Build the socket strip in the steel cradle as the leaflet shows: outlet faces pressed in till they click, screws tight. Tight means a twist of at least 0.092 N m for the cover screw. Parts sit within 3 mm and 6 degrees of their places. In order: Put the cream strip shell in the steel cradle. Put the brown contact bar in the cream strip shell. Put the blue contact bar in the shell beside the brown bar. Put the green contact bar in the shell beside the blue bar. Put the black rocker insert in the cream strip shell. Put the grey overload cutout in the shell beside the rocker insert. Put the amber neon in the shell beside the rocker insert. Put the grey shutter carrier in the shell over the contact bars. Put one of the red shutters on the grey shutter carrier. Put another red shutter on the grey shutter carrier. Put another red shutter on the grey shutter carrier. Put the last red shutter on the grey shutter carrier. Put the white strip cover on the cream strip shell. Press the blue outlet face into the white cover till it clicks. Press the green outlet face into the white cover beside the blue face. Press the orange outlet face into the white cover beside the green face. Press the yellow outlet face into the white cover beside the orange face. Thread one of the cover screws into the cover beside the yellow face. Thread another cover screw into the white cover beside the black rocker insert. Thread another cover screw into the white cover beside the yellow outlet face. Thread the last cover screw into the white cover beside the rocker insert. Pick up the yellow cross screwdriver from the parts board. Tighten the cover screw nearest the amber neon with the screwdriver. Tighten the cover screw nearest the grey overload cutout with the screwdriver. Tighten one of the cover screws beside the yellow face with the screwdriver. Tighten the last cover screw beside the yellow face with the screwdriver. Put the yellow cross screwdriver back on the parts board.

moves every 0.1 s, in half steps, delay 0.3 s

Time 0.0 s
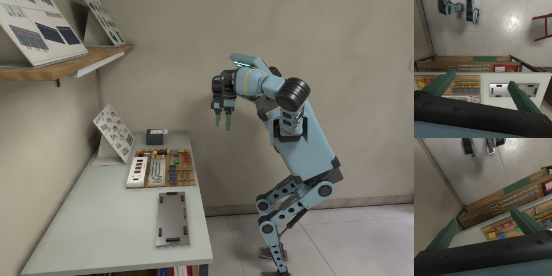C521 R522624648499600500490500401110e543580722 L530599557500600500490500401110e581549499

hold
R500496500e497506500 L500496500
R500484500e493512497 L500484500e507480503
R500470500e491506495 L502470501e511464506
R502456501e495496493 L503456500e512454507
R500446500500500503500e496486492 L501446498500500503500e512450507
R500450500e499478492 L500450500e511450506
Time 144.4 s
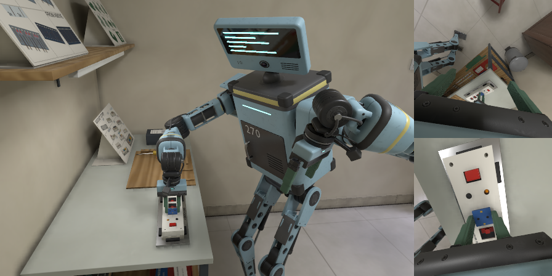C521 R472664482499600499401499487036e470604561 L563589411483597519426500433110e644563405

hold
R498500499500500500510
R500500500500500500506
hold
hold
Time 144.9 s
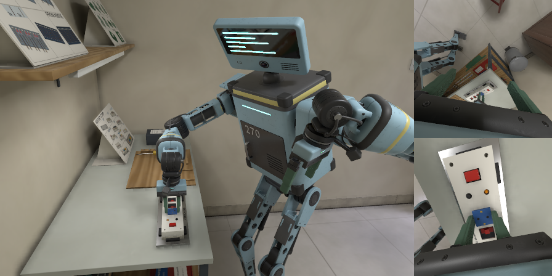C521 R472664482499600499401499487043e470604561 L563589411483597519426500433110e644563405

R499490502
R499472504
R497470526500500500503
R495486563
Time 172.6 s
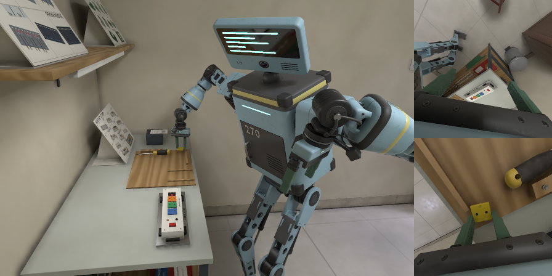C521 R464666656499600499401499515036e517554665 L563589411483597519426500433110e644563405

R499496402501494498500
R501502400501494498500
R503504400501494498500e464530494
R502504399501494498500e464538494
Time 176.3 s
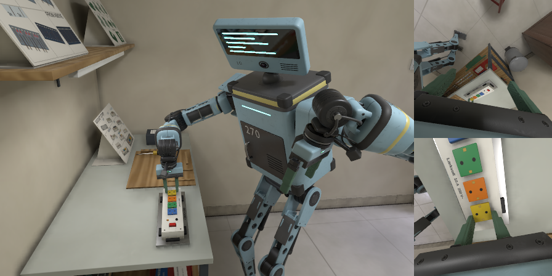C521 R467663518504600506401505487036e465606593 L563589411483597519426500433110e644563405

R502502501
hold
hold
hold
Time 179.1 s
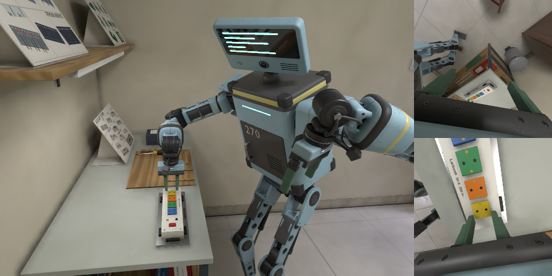C521 R467660520499600499401499487021e465603601 L563589410483597519426500433110e644563405

R477502599500490500500
R477502599500492500500
R477502599500492500500
R477502599500490500500
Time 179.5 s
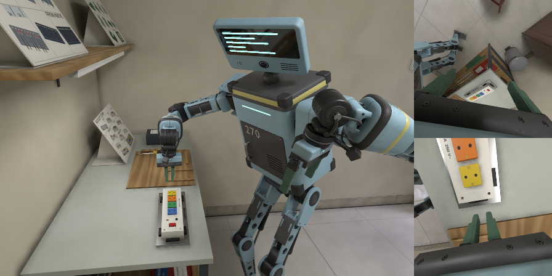C521 R461660541499600499402499480015e470597621 L563589411483597519426500433110e644563405

R474502600500490500500
R475502598501490498500
R475502598501492498500
R475502598500492500500
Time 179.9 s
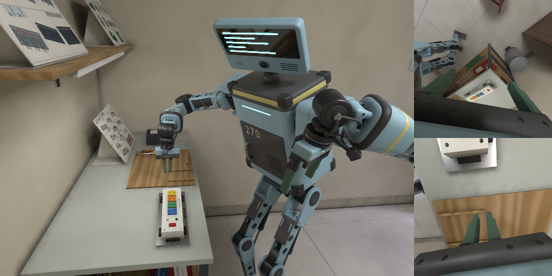C521 R456660563499600499404499473015e478588639 L563589411483597519426500433110e644563405

R477502599500490500500
R477502599500490500500
R475502598500492500500
R475502598500492500500
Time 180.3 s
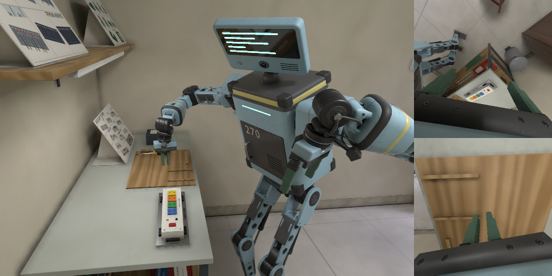C521 R450661585499600499406499466015e488579651 L563589411483597519426500433110e644563405

R477502599500490500500
R475500598500490500500
R475500598500490500500
R475502598500490500500
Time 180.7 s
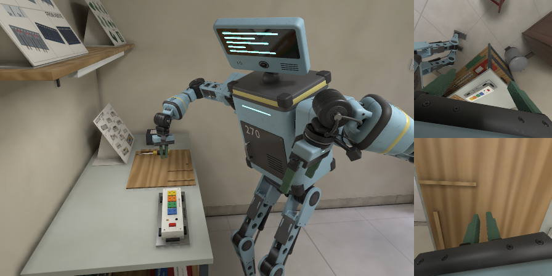C521 R445662607499600499408499460015e495571657 L563589411483597519426500433110e644563405

R475502601500492500500e514494508
R477502599500492500500e512500507
R476502591500490500500
R479502583502492501500
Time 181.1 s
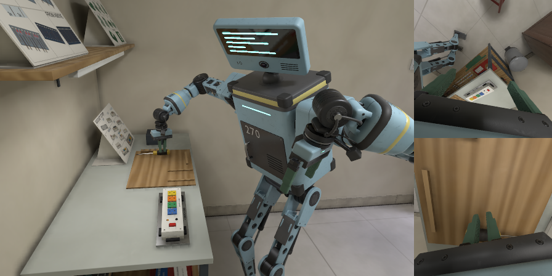C521 R439662629500600498412499453015e500567659 L563589411483597519426500433110e644563405

R484502561502494501500
R490500541500496500500
R495500522
hold
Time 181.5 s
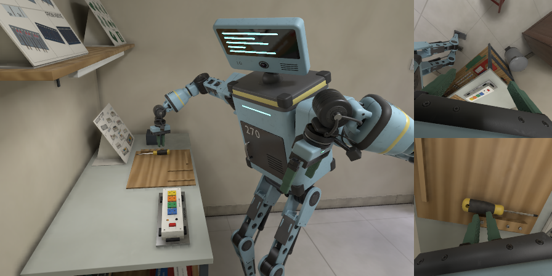C521 R434662649499600499415499448015e500567660 L563589411483597519426500433110e644563405

hold
hold
R500520500
R500538500
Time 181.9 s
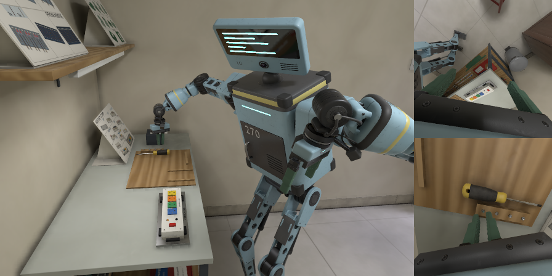C521 R433662653499600498415499447015e500567660 L563589411483597519426500433110e644563405

R500540500
R500532500
R500518500
hold
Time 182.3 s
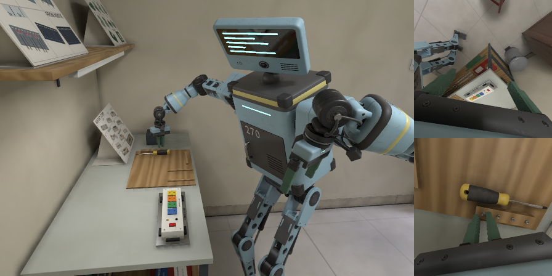C521 R433669653499600499415499447015e498570658 L563589411483597519426500433110e644563405

R501504498
R501504498500500500485
hold
hold
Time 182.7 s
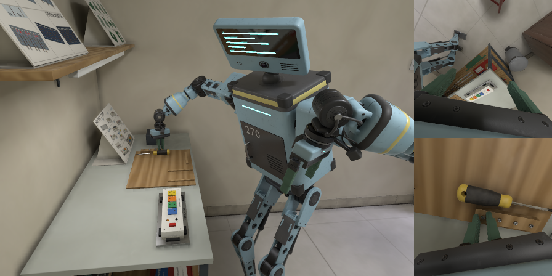C521 R433671653499600499415499447015e497571658 L563589411483597519426500433110e644563405

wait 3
R498496499
R498488499
R500482500
R501480498
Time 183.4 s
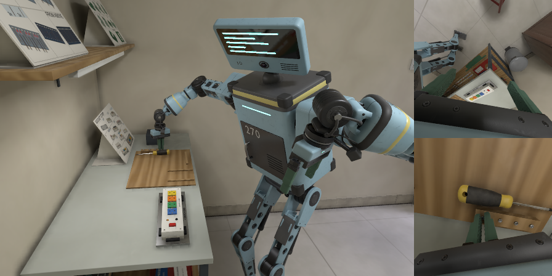C521 R433670653499600499415499447008e497571658 L563589411483597519426500433110e644563405

R500470500
R500460497500498500500
R504456475500486500500
R510458449500472500500
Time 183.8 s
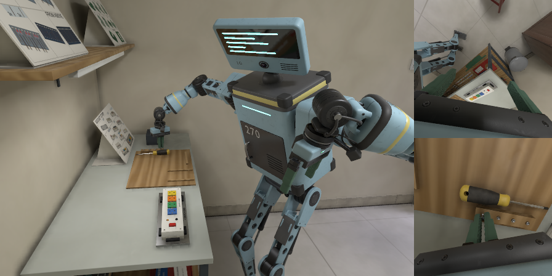C521 R433665653499600499415499447008e499569659 L563589411483597519426500433110e644563405

R515474424500460500500
R518494407501452498500
R519504403501450498500
R519502403500450500500
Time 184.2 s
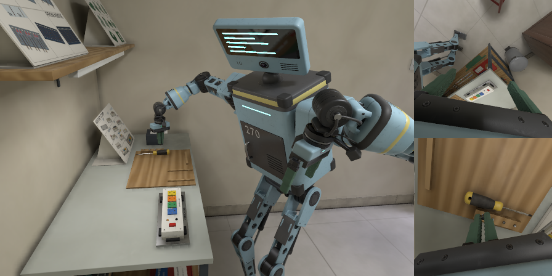C521 R435657642499600499427498431008e502565660 L563589411483597519426500433110e644563405

R519502400499448502500
R519504400500448500500
R518502401500448500500
R518502401500448500500
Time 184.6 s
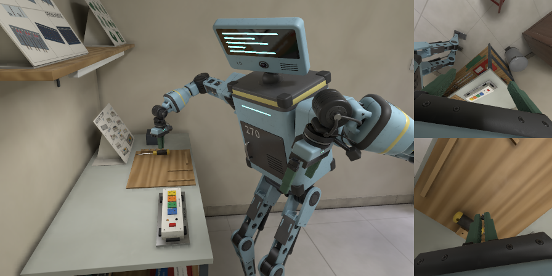C521 R439657620499600499459499409008e498567659 L563589411483597519426500433110e644563405

R519502403500448500500
R519502400500450500500
R519504400500450500500e456538459
R518502401500448500500
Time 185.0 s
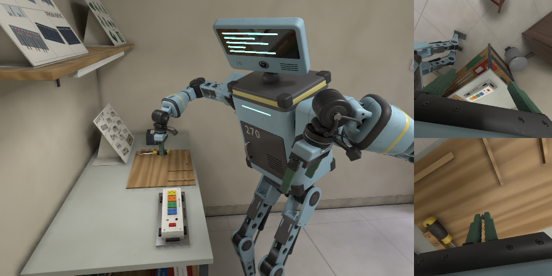C521 R444658598499600499499499400008e491575654 L563589411483597519426500433110e644563405

R518500401500448500500
R521504401500448500500
R519504400500448500500
R518502401500450500500
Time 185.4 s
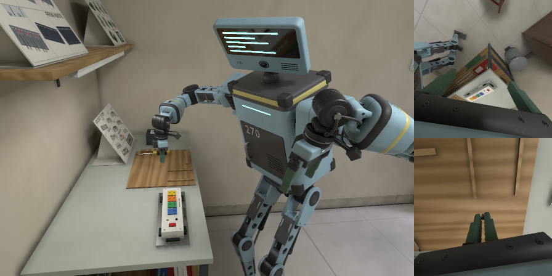C521 R448658576499600499538500407008e482583644 L563589411483597519426500433110e644563405

R518502401500450500500
R521502401498448499500
R521502401500448500500
R519502403500450500500
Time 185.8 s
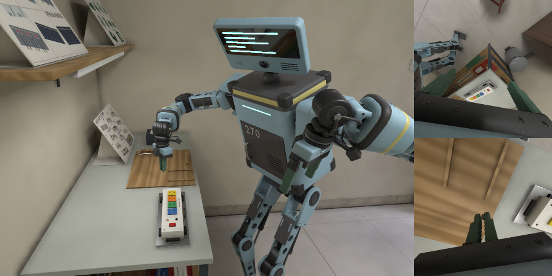C521 R452658554499600499571500429008e472592629 L563589411483597519426500433110e644563405

R518502407500452500500e474514415
R515502414499456502500
R510502436499468502500
R509502461500480500500
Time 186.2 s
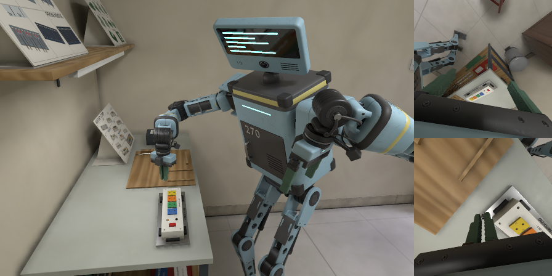C521 R457659532499600499593500462008e466598610 L563589411484597519426500433110e644563405

R505500481500490500500
hold
R500500500
R500500500498500499500
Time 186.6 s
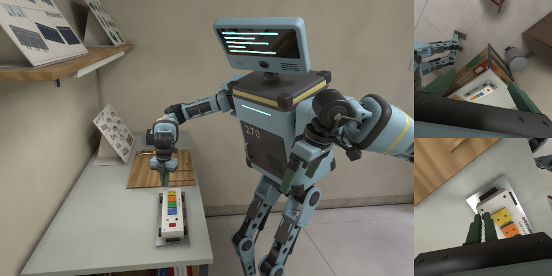C521 R459659522499600499598501479008e464599600 L563589411483597519426500433110e644563405

hold
R500500500500500500500
hold
R501502506
R500506513
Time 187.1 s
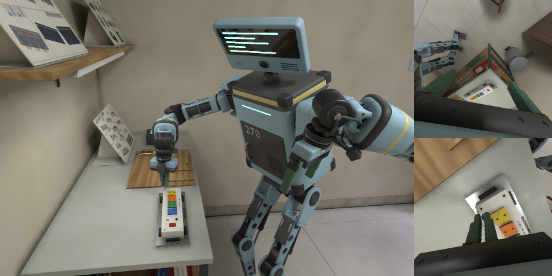C521 R459659522499600499598500479008e464599600 L563589411483597519426500433110e644563405

R500510513
R499512507
R500510503
R500508500
R500506500
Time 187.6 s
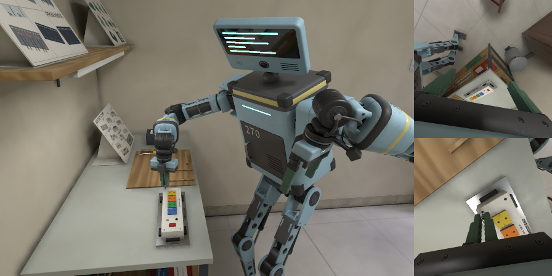C521 R459661524499600499598500479008e464599602 L563589411483597519426500433110e644563405

R499506502
R499506502
R500504500
hold
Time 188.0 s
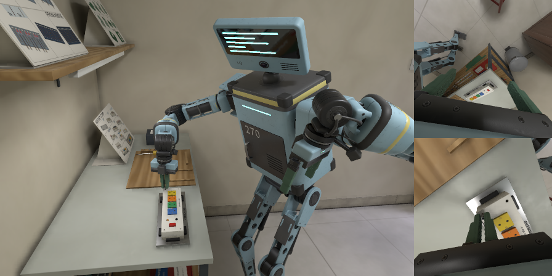C521 R459662524499600499598501479008e464600602 L563589411483597519426500433110e644563405

hold
R500504500500546500500
R502504501500592500500
R502504501500608500500
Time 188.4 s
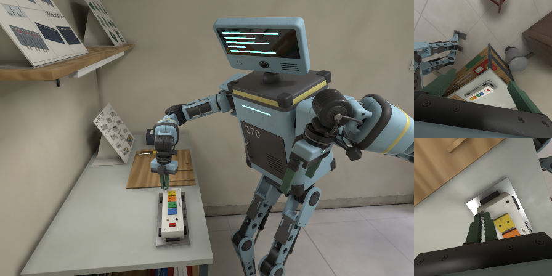C521 R459663524499600499598500479008e465600602 L563589411483597519426500433110e644563405

R503504500501610498500
R501504498501610498500
R501504498500610500500
R500504497500610500500
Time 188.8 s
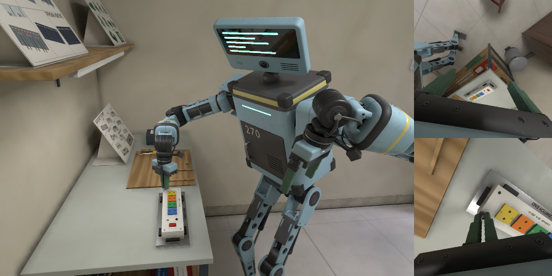C521 R459663524499600499565500424008e466603602 L563589411483597519426500433110e644563405

R498504499500610500500
R498504499499610502500
R497504500499610502500
R499504502499610502500
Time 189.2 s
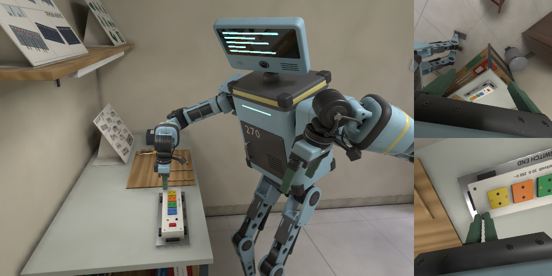C521 R459663524500600500488500401008e468607602 L563589411483597519426500433110e644563405

R499504502500610500500
R499504502500610500500
R499504502500610500500
R499504502500610500500
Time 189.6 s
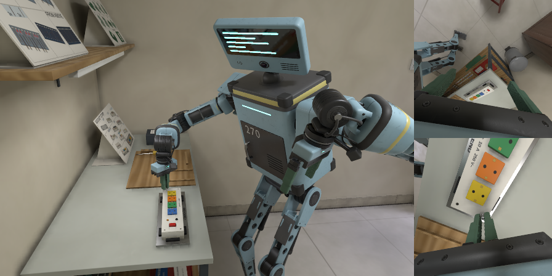C521 R459663524499600499418499442008e470612601 L563589411483597519426500433110e644563405

R500504503500610500500
R500504503500610500500
R500504503500610500500
R500504503500610500500e522532492
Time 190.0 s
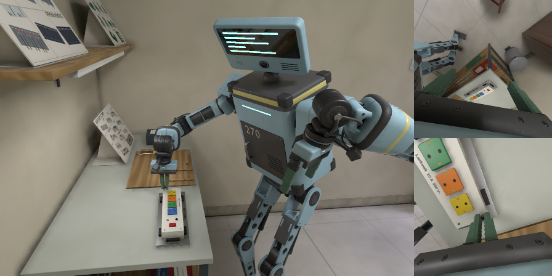C521 R459663524500600499402500522008e473616601 L563589411483597519426500433110e644563405

R500504503500610500500
R502504501500610500500
R502504501501610498500
R502504501501610498500
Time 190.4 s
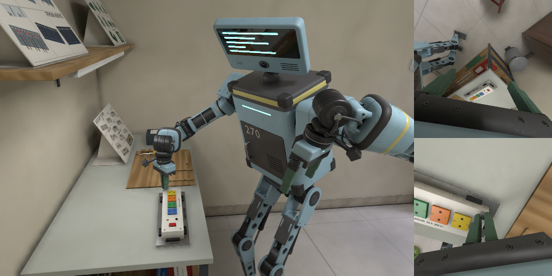C521 R458663524499600498451501587008e477623599 L563589411483597519426500433110e644563405

R502504501500610500500e531536481
R502504501500610500500
R502504501500610500500
R502504501500610500500
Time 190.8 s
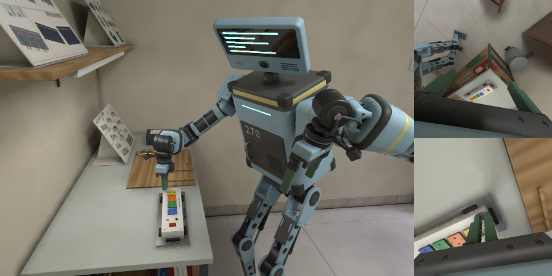C521 R458663524499600499531501595008e482629596 L563589411483597519426500433110e644563405

R502504501500602500500
R502504501501564498500
hold
R500504500500504500500
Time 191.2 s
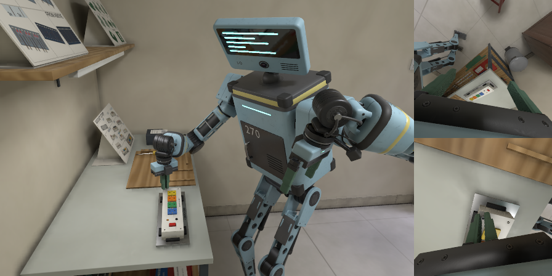C521 R459663524499600499591502541008e489636591 L563589411483597519426500433110e644563405

R500504500500502500500
hold
R500500500500500500500
hold
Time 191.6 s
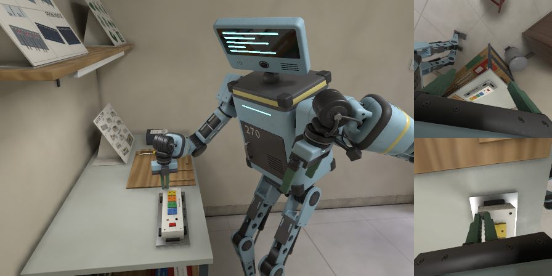C521 R459663524499600499597501524008e490637590 L563589411483597519426500433110e644563405

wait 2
R498502499500456500510e461464530
R500502497500414500506e425424555
R499502502500400500500e419408553
R500500503500398497500e441424535
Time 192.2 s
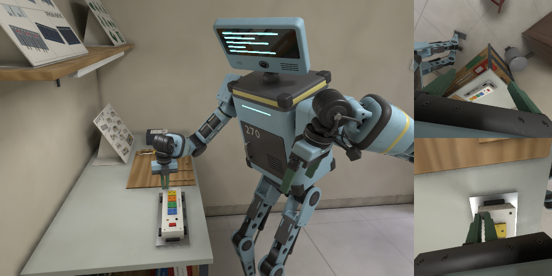C521 R459663524499600499596501528009e486634593 L563589411483597519426500433110e644563405

R500500503500400497500
R500498500500400500500
R500500500500398500500
R498500499498398499500
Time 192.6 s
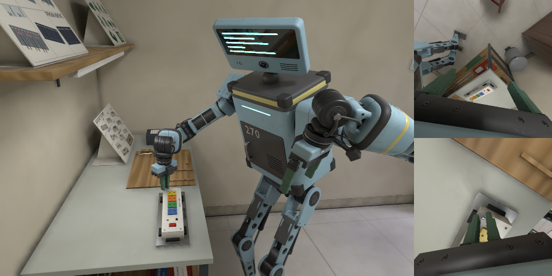C521 R459664524499600499550501587014e474618601 L563589411483597519426500433110e644563405

R500500500498400499500
R500500500500400500500
R500500500500400500500
R500498500500400500500
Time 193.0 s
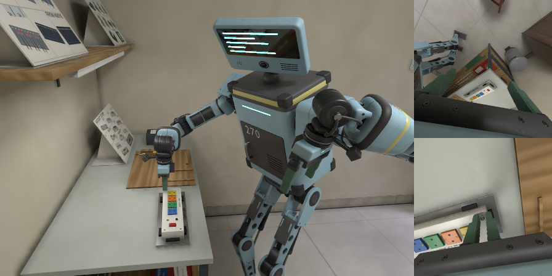C521 R459664524500600499475501597014e471613602 L563589411483597519426500433110e644563405

R500500500500398500500
R500500500500398500500
R500500500500400500500
R500500500500400500500
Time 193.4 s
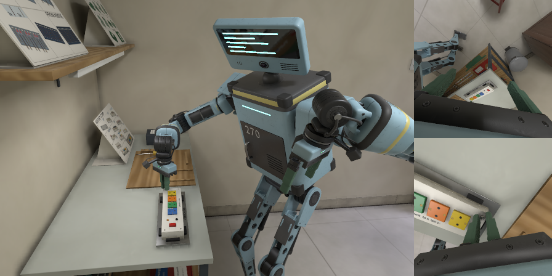C521 R459664524499600499414500552014e468609602 L563589411483597519426500433110e644563405

R500500500500398500500
R501500498500398500500
R500500500500400500500
R500500500500400500500
